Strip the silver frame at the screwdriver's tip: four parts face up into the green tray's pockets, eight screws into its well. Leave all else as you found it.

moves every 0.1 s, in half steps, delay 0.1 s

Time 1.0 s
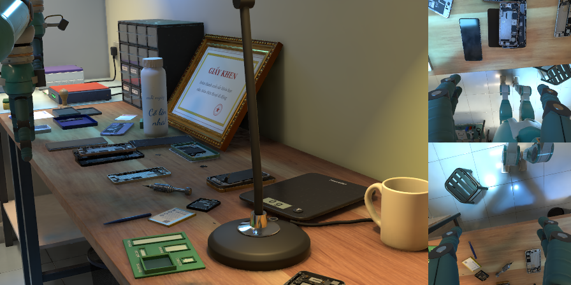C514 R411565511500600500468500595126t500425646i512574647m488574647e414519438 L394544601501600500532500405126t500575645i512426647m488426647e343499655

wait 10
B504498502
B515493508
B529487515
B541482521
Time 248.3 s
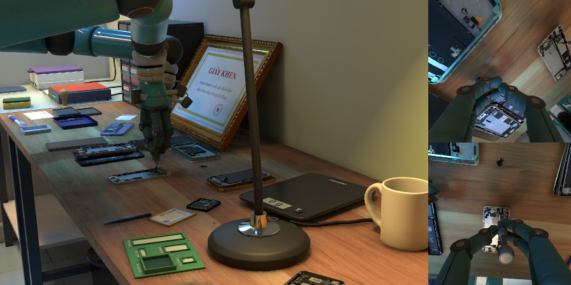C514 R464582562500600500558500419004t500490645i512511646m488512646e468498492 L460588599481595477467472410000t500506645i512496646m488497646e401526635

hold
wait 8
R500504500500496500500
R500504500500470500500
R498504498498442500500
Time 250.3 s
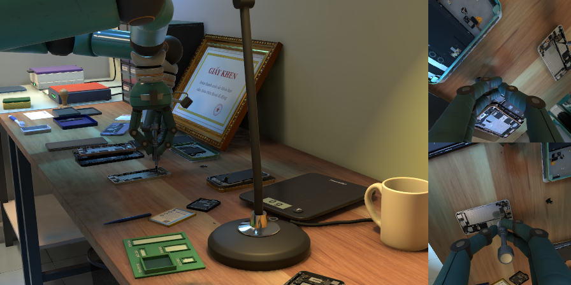C514 R463582561500600500589500545004t500490645i512510646m488512645e468501490 L460588599481595477467472410000t500506645i512496646m488497646e401526635

R502504498498438500500
hold
R500504500500496500500
hold
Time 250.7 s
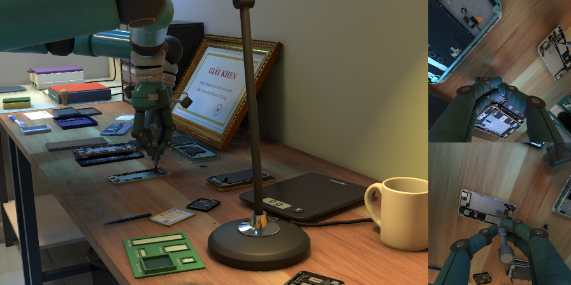C514 R463582561500600500567500574004t500490645i512510646m488512645e469501490 L460588599481595477466472410000t500506645i512496646m488497646e401526635

hold
hold
hold
hold
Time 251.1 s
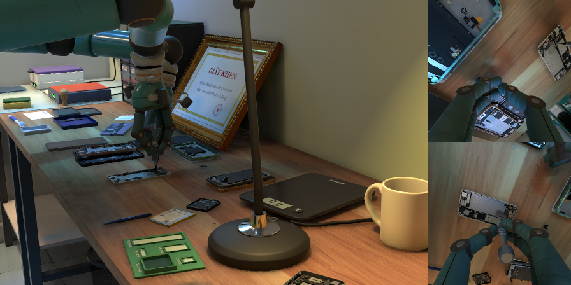C514 R463582561500600500567500574004t500490645i512510646m488512645e469501490 L460588599481595477466472410000t500506645i512496646m488497646e401526635

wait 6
R502504498500472500500
R502504498498440500500
R503504495498416500500
R504504497500402500500e501506496
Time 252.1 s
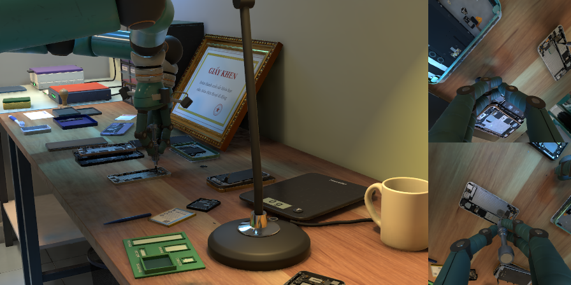C514 R464582561500600500535500594004t500490645i512510646m488512645e469503489 L460588599481595477466472410000t500506645i512496646m488497646e401526635

R503504495500396500500
R504504497498396500500
R504504497498396500500e500504502
R502504500498396500500
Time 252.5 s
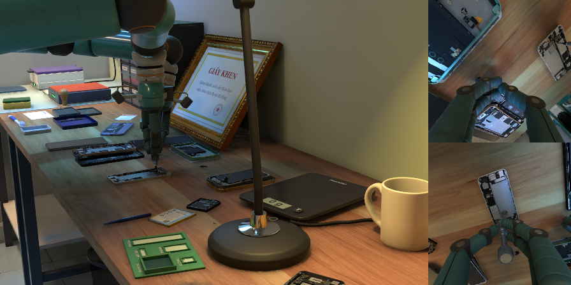C514 R464582560500600500461500592004t500490645i512510646m488512645e469503489 L460588599481595477466472410000t500506645i512496646m488497646e401526635

R502504500500396500500
R502504500500402500500
R504504497500438498500e500502502
hold
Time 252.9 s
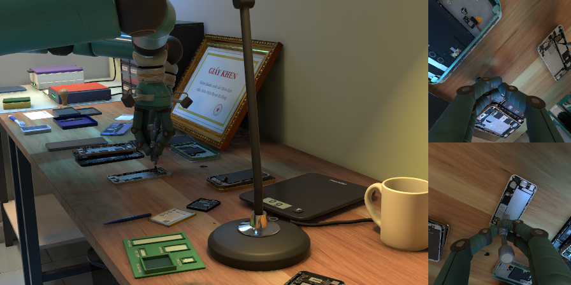C514 R464582560500600500414500550004t500490645i512510646m488512645e469505488 L460588599481595477466472410000t500506645i512496646m488497646e401526635

R500504500498496500500
hold
hold
Rt500516492i500489495m500486494
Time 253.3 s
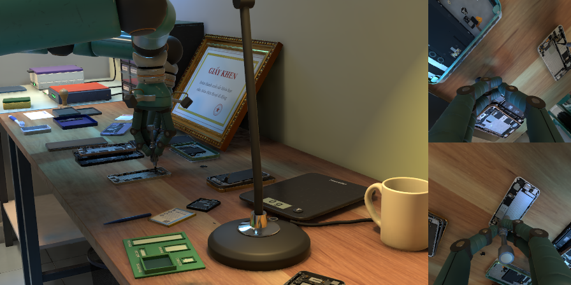C514 R464583561500600500413500548004t500490645i512510646m488512645e469504489 L460588599481595477467472410000t500506645i512496646m488497646e401526635

Rt500518491i500487494m500484493
Rt500519490m500483493
hold
hold
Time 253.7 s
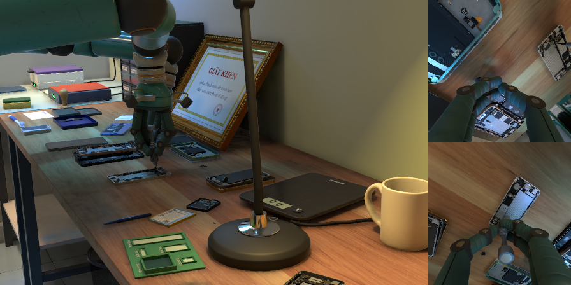C514 R464583560500600500413500549004t500490645i512510646m488512646e469504489 L460588599481595477466472410000t500506645i512496646m488497646e401526635

hold
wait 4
R502498498
R502494498
R500492500t500517492i500488495m500485493
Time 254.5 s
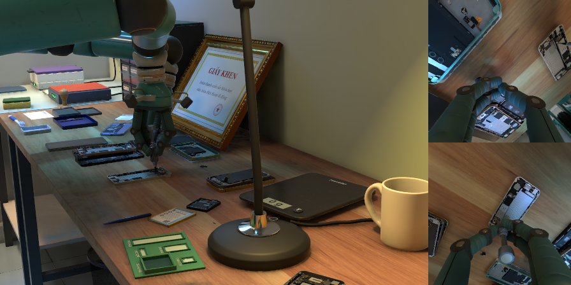C514 R464582560500600499413500549004t500490645i512510646m488512646e469504489 L460588599481595477467472410000t500506645i512496646m488497646e401526635

Rt500513494i500491497m500488495
R500498502
R502500502
R502502500i500491496
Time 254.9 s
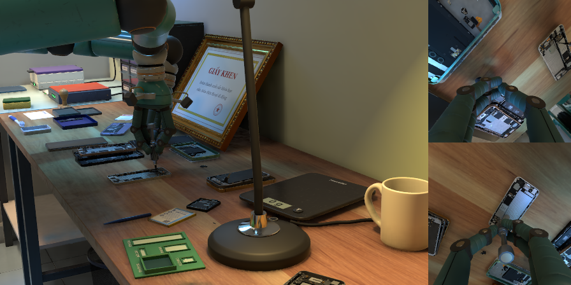C514 R465582560500600499413500549004t500490645i512511646m488512646e469504489 L460588599481595477466472410000t500506645i512496646m488497646e401526635

R500504500
R500504500
R500504500
R500504500
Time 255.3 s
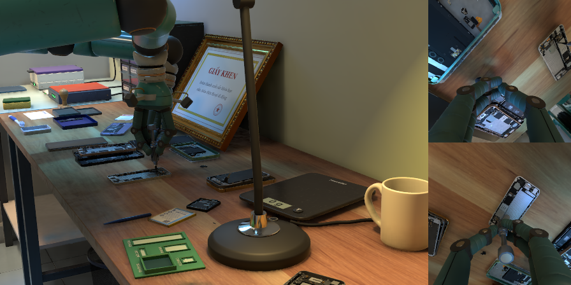C514 R465582560500600499413500549004t500490645i512511646m488512646e469504489 L460588599481595477466472410000t500506645i512496646m488497646e401526635

R500506500
Rt500515493i500489496m500486494
Rt500517491i500488495m500484493
Rt500519490i500486494m500483492
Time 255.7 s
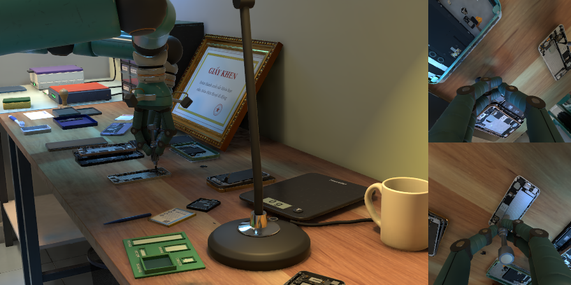C514 R465582561500600500413500549004t500490645i512511646m488512646e469504489 L460588599481595477466472410000t500506645i512496646m488497646e401526635

hold
hold
hold
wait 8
R500500498
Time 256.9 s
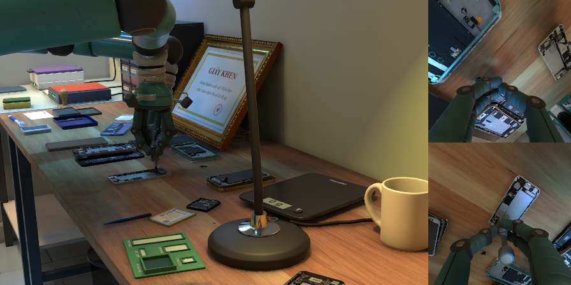C514 R465582561500600500413500549004t500490645i512510646m488512646e469504489 L460588599481595477466472410000t500506645i512496646m488497646e401526635

R500496498
R502496500
R500496500t500514494i500491496m500487495
Rt500513494m500488495
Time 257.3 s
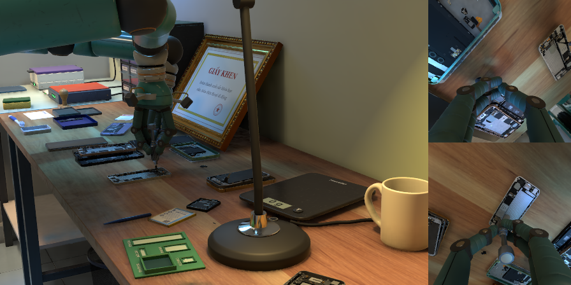C514 R465582560500600499413500549004t500490645i512511646m488512646e469504489 L460588599481595477467472410000t500506645i512496646m488497646e401526635

R500500498
hold
R502504500
R500504500
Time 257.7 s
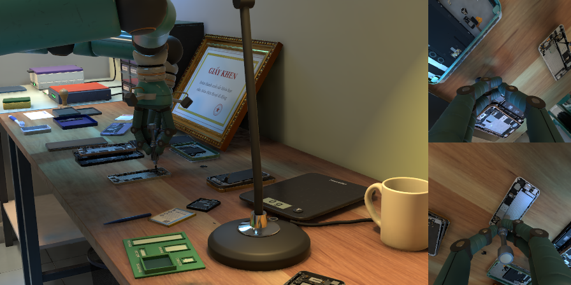C514 R465582560500600499413500549004t500490645i512511646m488512646e469504488 L460588599481595477466472410000t500506645i512496646m488497646e401526635

R500504500
R500504500
hold
Rt500516493i500490496m500486494
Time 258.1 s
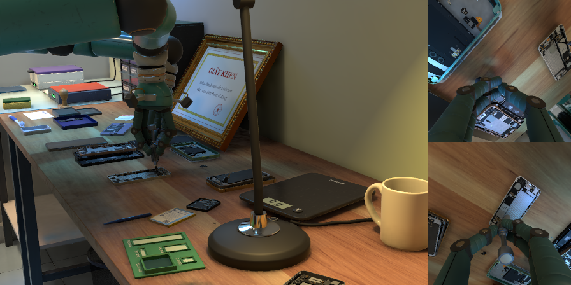C514 R465582560500600500413500549004t500490645i512511646m488512646e469504488 L460588599481595477466472410000t500506645i512496646m488497646e401526635

Rt500518491i500488495m500484493
Rt500519490i500487494m500483492
hold
hold
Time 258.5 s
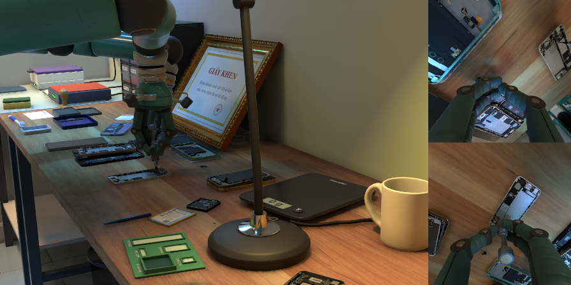C514 R465582560500600500413500549004t500490645i512510646m488512646e469505488 L460588599481595477467472410000t500506645i512496646m488497646e401526635

hold
hold
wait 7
R500500500
hold
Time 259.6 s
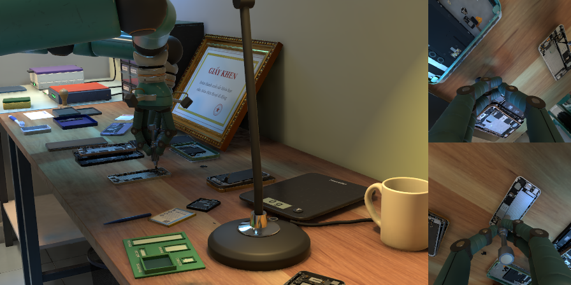C514 R465582560500600499413500549004t500490645i512510646m488512646e469504488 L460588599481595477466472410000t500506645i512496646m488497646e401526635

Rt500517492i500489496m500485494
Rt500513494i500492497m500488495
R498502500
R498504500
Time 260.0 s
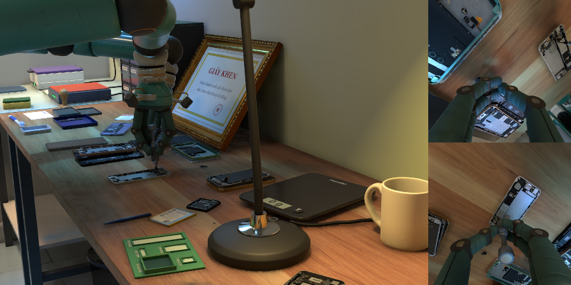C514 R465582560500600499413500549004t500490645i512511646m488512646e469504488 L460588599481595477466472410000t500506645i512496646m488497646e401526635

R500506500
Rt500515493i500490496m500486494
Rt500517491i500488495m500484493
R500506498t500519490i500487494m500483492
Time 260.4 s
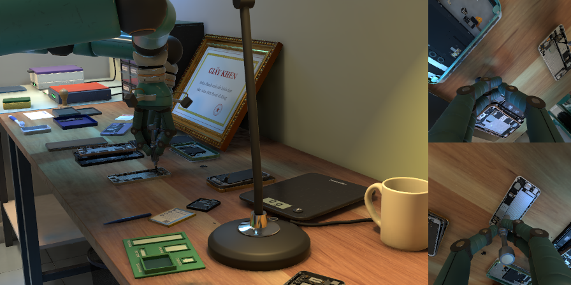C514 R465582560500600500413500549004t500490645i512511646m488512646e469505488 L460588599481595477466472410000t500506645i512496646m488497646e401526635

hold
hold
hold
hold
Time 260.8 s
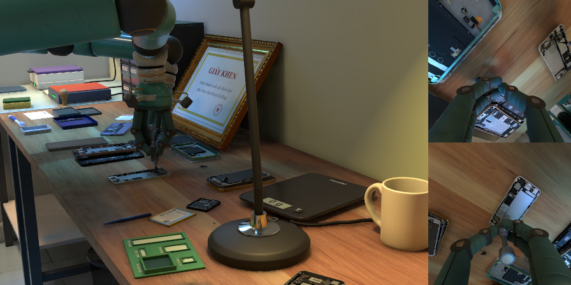C514 R465582560500600500413500549004t500490645i512510646m488512646e469505488 L460588599481595477467472410000t500506645i512496646m488497646e401526635

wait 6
R500504500500472500500
R502504500500440500500e500502500
R502506500500416500500
R500506502498402500500
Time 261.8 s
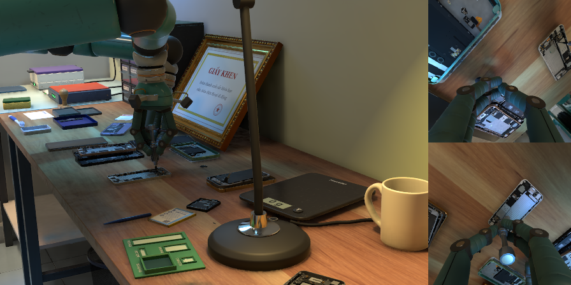C514 R465582560500600500403500522004t500490645i512510646m488512646e469505488 L460588599481595477466472410000t500506645i512496646m488497646e401526635

R500504502498396500500e501506504
R500504502498396500500
R500504502500396500500
R500504502500396500500e500504500
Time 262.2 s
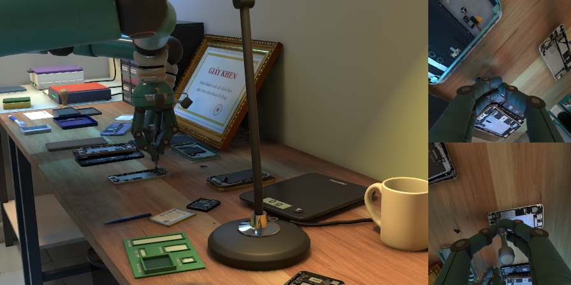C514 R465582561500600500409500458004t500490645i512510646m488512645e469506489 L460589599481595477467472410000t500506645i512496646m488497646e401526635

R500504500498396500500
R498506500498402500500
R500506500500438500500
R500504500
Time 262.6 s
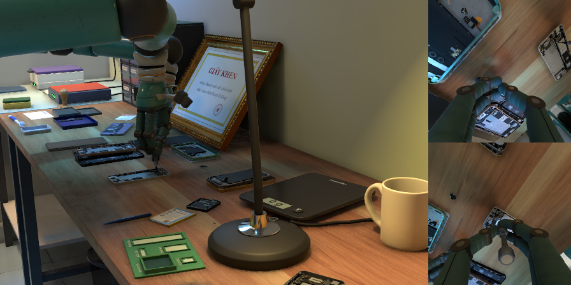C514 R465582561500600500467500406004t500490645i512510646m488512645e470507489 L460588599481595477466472410000t500506645i512496646m488497646e401526635

R500504500500496500500
hold
hold
hold
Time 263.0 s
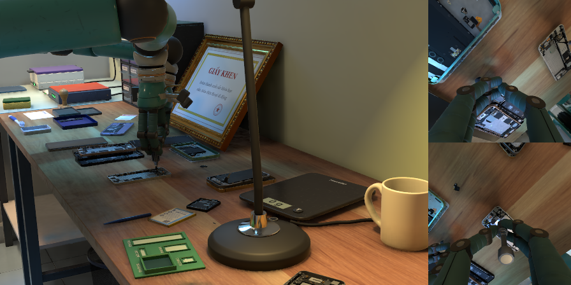C514 R465582561500600500471500404004t500490645i512510646m488512645e470507489 L460588599481595477466472410000t500506645i512496646m488497646e401526635

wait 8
R500502498
R500498498
hold
Rt500517492i500489496m500484493
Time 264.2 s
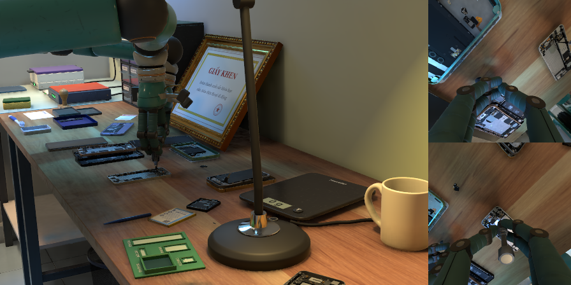C514 R465582561500600500471500404004t500490645i512510646m488512645e470507489 L460588599481595477467472410000t500506645i512496646m488497646e401526635

R500500500t500513494i500492497m500487494
R500502500m500487495
R500504500
R500506500
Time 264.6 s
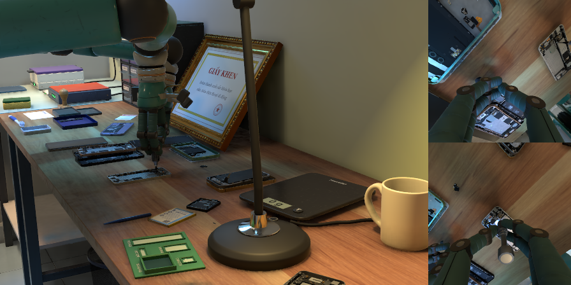C514 R465582561500600500471500404004t500490645i512511646m488512646e470507488 L460588599481595477466472410000t500506645i512496646m488497646e401526635

Rt500514493i500491497m500486494
Rt500516492i500489496m500485493
Rt500518490i500488495m500483492
Rt500519490i500487495m500482492
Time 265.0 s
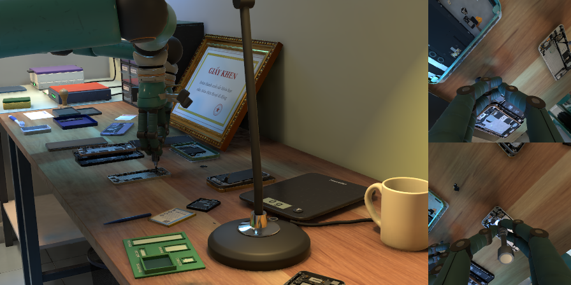C514 R465582561500600500471500404004t500490645i512511646m488512645e470507488 L460588599481595477466472410000t500506645i512496646m488497646e400526635

hold
hold
hold
hold
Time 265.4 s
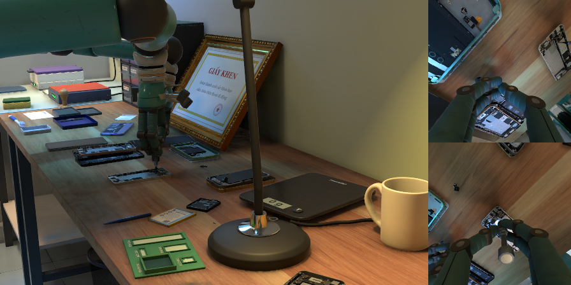C514 R465582561500600500471500404004t500490645i512511646m488512645e470507489 L460588599481595477466472410000t500506645i512496646m488497646e401526635

hold
hold
hold
hold
